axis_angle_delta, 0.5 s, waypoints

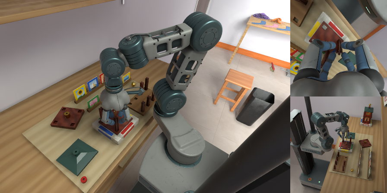R 340 104 142, 0 0 -100, -6 100 0, 32, tips 0 -25 158, 25 0 157, 0 26 158, -25 0 157. Base. Camera 31 381 655, 40 -61 -68, -80 -60 8

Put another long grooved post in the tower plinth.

position: -0.8 -0.2 3.2; rotation: -0.77 0.31 -0.55 0.4; gripper: 3.1; thumb: 0.0 0.0 0.0; index: 0.0 0.0 0.0; middle: 0.0 -0.1 0.0; ring: 0.0 0.0 0.0
base: 0.0 0.0 0.0
